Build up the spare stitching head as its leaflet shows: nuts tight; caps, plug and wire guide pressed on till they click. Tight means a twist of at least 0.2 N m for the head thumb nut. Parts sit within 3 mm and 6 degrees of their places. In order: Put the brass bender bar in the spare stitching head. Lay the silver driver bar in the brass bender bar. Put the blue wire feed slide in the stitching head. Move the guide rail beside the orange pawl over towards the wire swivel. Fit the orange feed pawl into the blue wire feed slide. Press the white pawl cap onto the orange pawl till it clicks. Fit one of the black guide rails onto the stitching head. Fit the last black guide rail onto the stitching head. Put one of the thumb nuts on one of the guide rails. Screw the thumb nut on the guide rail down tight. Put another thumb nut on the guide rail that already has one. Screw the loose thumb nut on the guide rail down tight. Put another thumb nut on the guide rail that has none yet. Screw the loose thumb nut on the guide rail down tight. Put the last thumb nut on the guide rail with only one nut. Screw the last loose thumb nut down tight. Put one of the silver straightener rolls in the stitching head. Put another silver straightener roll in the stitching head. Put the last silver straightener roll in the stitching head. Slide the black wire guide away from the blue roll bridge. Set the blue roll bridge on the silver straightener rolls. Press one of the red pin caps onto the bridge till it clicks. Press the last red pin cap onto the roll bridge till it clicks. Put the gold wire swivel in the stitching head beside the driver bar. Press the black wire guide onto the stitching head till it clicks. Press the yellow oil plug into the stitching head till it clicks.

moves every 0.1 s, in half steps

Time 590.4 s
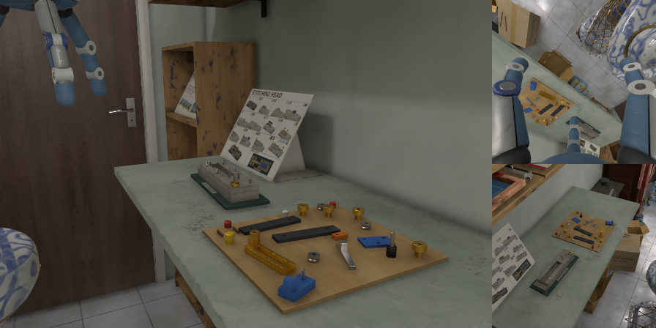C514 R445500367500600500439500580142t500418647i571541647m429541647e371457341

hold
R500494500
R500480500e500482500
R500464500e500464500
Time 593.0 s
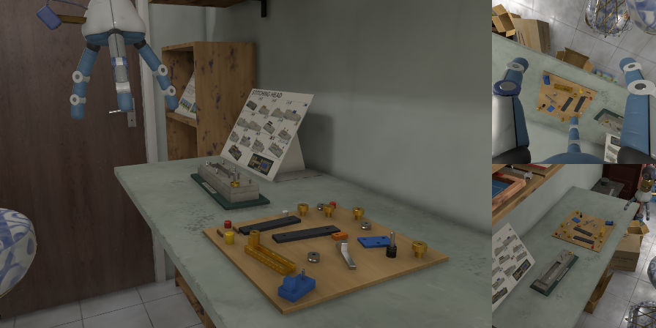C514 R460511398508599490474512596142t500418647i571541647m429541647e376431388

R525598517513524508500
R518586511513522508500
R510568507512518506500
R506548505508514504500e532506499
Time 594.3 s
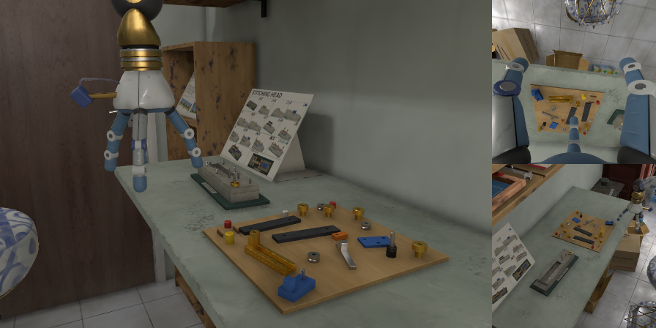C514 R466534402500600500494500600142t500418647i571541647m429541647e393433394

B524505489
R500500500 B530506486
B535507483
B540508481
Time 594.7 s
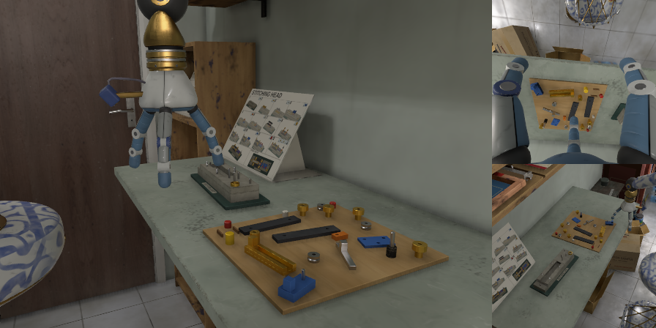C514 R475534407500600500498500600142t500418647i571541647m429541647e402433402

B544509480
B546509479
B547509478
B546509478
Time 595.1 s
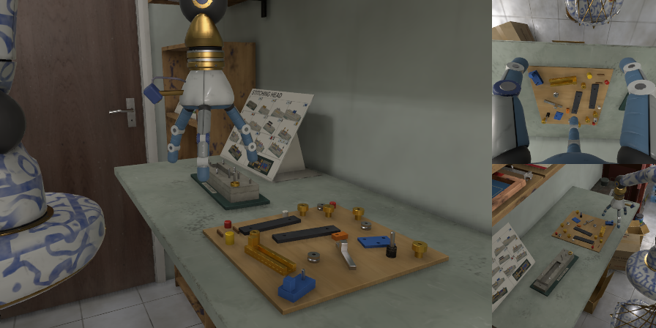C514 R489534415500600500504500600142t500418647i571541647m429541647e416433414

B545509479
B543508480
B539507482
B533507484
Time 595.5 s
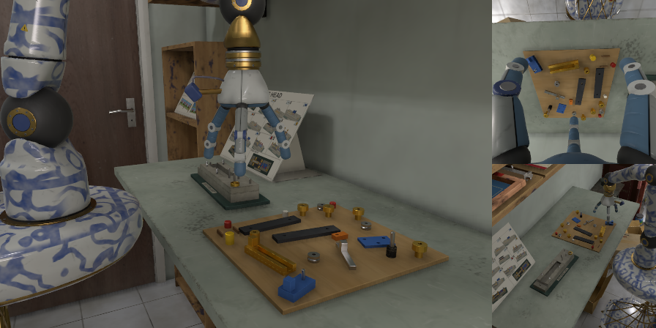C514 R504534421500600500510500599142t500418647i571541647m429541647e430433424

B528506486
B522504490
B515503493
B507502496
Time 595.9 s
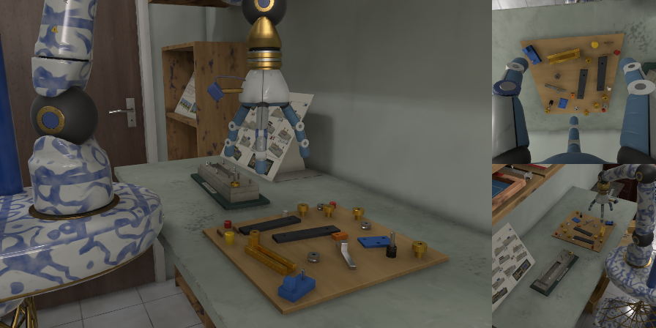C514 R511534424500600500513500599142t500418647i571541647m429541647e438433429

hold
hold
hold
hold
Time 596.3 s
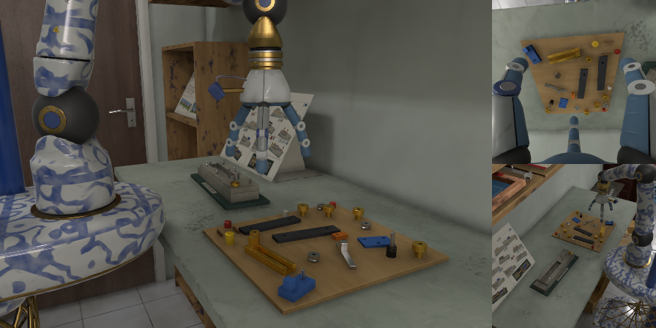C514 R511534424500600500514500599142t500418647i571541647m429541647e438433430

hold
hold
R500502500500502500500t500501500i499500500m501500500
R498506501500504500500t500507500i494497500m506497500
